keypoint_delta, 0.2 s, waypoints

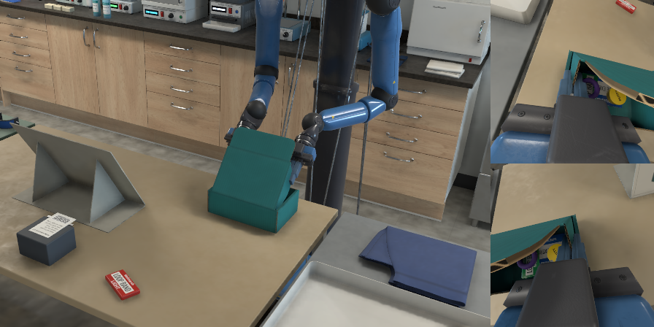R -30 862 1716, -41 56 -72, -86 2 51, 6. L 169 862 1610, -37 57 -74, -90 -3 43, 6. Base. Camera 1007, 1 45 89, 100 -3 0

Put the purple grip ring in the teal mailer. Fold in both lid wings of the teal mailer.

R507534515486470488497470481 L509534514496469482484470487 B500500500
